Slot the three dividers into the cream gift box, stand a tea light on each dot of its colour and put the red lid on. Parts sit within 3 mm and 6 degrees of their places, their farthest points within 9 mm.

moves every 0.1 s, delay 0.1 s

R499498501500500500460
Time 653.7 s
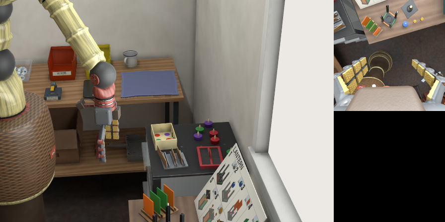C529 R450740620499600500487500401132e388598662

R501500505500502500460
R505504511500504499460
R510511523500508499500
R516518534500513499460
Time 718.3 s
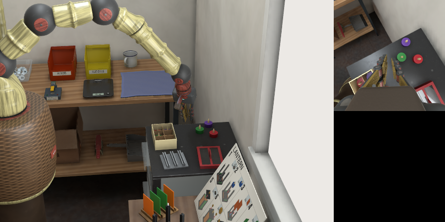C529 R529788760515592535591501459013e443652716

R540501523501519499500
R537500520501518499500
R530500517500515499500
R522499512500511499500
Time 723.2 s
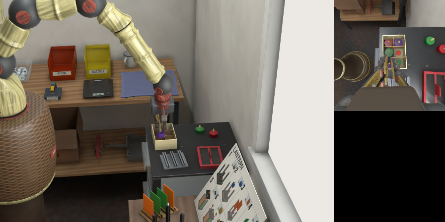C529 R494784729494592539599500514008e433637697

R498499499
R497501500500501500500
R496505500
R497509499500501500500
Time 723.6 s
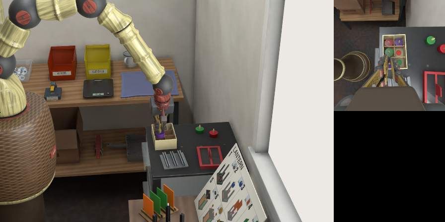C529 R493785729494592539599500513008e433637697

R498514499
R499517499
R499518499
R499517499
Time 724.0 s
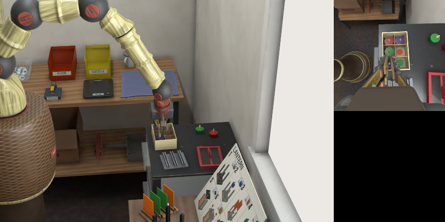C529 R493792729494592539599501513008e435642697

R499512499
R499507499
R498502499
hold
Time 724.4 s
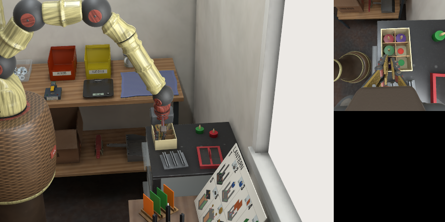C529 R493796729494592539599500513008e437645697

hold
R499500499500500500505
hold
Re510498501
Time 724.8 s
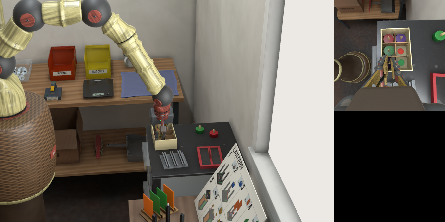C529 R493796729494592540599501513008e437646697

hold
Re508499502
hold
R497497499
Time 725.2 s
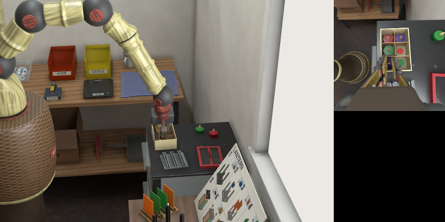C529 R493796729494592539599500513013e438644697

R497490499
R497482500
R498475500
R505477502500503500500
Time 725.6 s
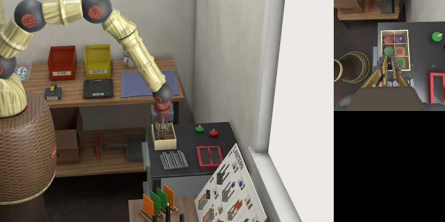C529 R493791729495592539599500513013e436640697

R519482506500508500500
R531491511500513500500
R540497514500517500500
R543501516500519500500
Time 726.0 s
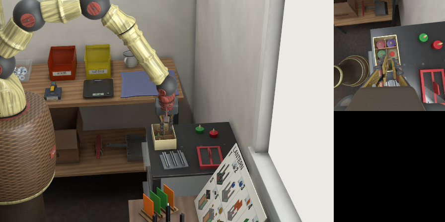C529 R504787733501592539600501497013e437640699

R544501516500520500500
R544501516501520499500
R544500515501519499500
R544500515500519499500
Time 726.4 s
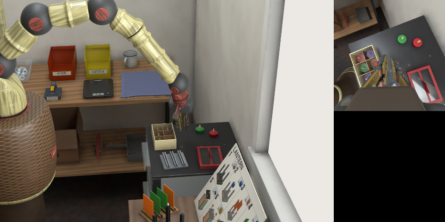C529 R522788739511592538596501471013e442647703

R544501515500520499500
R544501516500520499500
R542501516500519499500
R539500514500517499500
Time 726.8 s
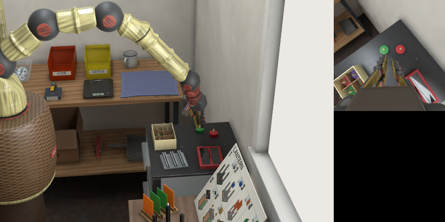C529 R541789746520592533584501446013e447656709

R532500511501515499500
R523499508501511499500
R515499504500507499500
R507499501500504499500
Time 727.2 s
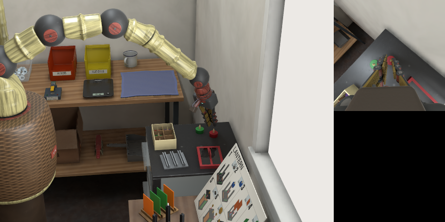C529 R552790749525592529575501434013e450663712

R502498500
hold
R498498499
hold
